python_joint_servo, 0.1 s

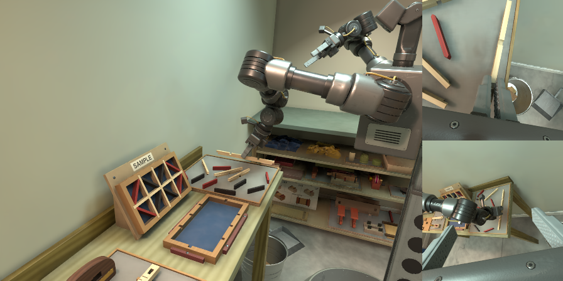R joints 127 43 -59 143 -74 11 14, 392 -109 452, 56 60 -58, 42 -80 -42, 110. L joints 103 17 -121 117 -68 -28 16, 544 164 58, 48 7 -87, 13 -99 0, 7. Torso joints 726. Camera 32 1214 509, 52 -79 -32, -83 -55 2
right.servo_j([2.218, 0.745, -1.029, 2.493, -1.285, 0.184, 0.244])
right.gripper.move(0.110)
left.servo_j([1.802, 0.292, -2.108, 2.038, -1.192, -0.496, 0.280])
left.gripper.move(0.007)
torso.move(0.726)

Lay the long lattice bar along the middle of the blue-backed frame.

right.servo_j([2.218, 0.743, -1.030, 2.491, -1.286, 0.183, 0.244])
left.servo_j([1.840, 0.324, -2.106, 2.082, -1.236, -0.464, 0.366])
left.gripper.move(0.000)
